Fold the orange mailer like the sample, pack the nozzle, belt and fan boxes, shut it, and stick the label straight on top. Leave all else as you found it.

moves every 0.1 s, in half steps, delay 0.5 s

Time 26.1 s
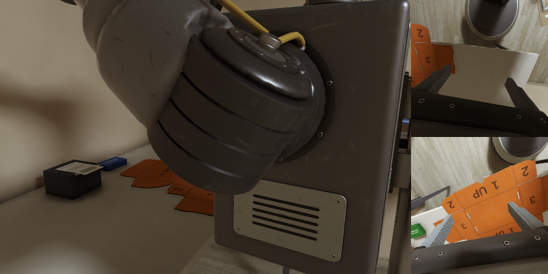C514 R547560505500600500447500415110e597455499 L495545414500600500448500415110e449460374

hold
R500496500 L500496500
R500486500e500486500 L500486500e500486500
R501470498e499470502 L500470500e500470500
R501456498e500458500 L501458498e500458500
R501448498e502452496 L501448498e502452496
R500448500e502452495 L499448497e502452496
R500454500e501456498 L498452499e501454498
R500458500e500458500 L500458500e500458500
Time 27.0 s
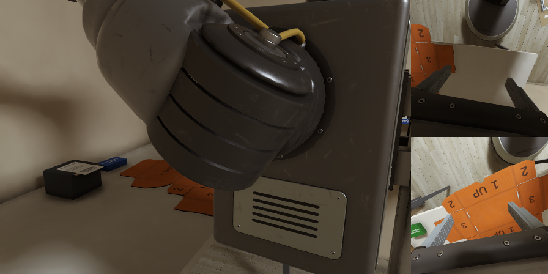C514 R546557505500600500447500415110e597452499 L495541414500600500448500415110e450457374

R500458500e500458500 L499458502e500458500
R500458500e500458500 L500460500e499460502
R500456500e500456500 L501456498e500456500
R501456498e500458500 L501456498e500456500
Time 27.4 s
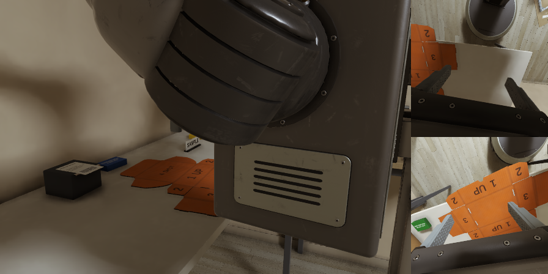C514 R547547505500600500447500415110e598442498 L495531414500600500448500415110e450448373

R501458498e499458502 L500458500e500456500
R498458499e499458502 L500458500e499458502
R498462499e497460503 L500462500e499460502
R500468500e498464505 L500470500e498466505
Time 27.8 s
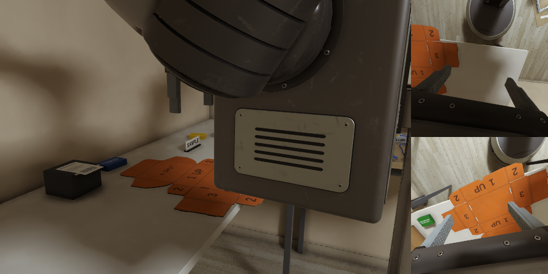C514 R547538505500600500447500415110e598434498 L495522414500600500448500415110e450439374

R500482500e498478505 L498482499e498480505
Le499492502
R500500500 L500500500
hold
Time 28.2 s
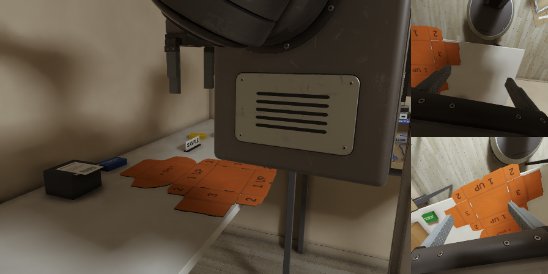C514 R546529505500600500447500415110e598425498 L495513414500600500448500415110e450430374

hold
hold
B500500502
B500500507
